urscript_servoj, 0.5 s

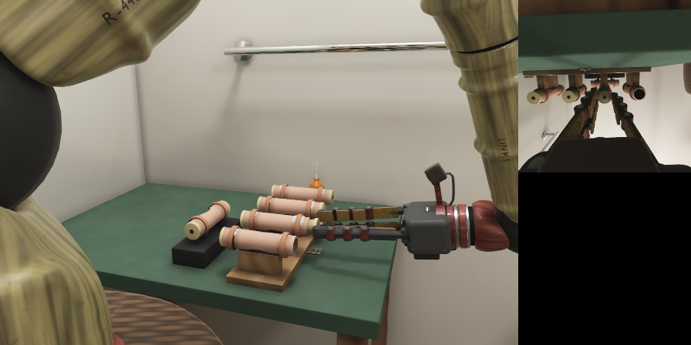R joints 63 52 25 76 51 100 20, 429 -311 65, 39 91 -13, -92 39 -1, 28. Torso joints 152. Camera -233 -183 336, 97 -3 -26, -4 -100 -2
servoj([1.0929, 0.9022, 0.4370, 1.3209, 0.8848, 1.7436, 0.3551])
rq_move(202)
set_torso([0.152])

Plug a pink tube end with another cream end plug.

servoj([1.0542, 0.8662, 0.4624, 1.3717, 0.9148, 1.7046, 0.3345])
rq_move(220)
